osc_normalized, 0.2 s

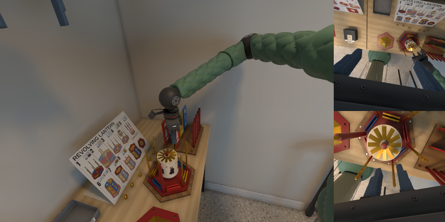R 584 -351 252, 0 1 -100, 53 -85 0, 30. L 736 -66 747, 0 0 -100, 0 -100 0, 110. Base. Camera 350 162 710, 39 -79 -48, -92 -39 -9

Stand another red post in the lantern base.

[-0.049, -0.277, -0.006, 0.000, 0.000, 0.000, 0.45, 0.002, 0.005, -0.001, 0.000, 0.000, 0.000, -1.00, 0.000, 0.000, 0.000]
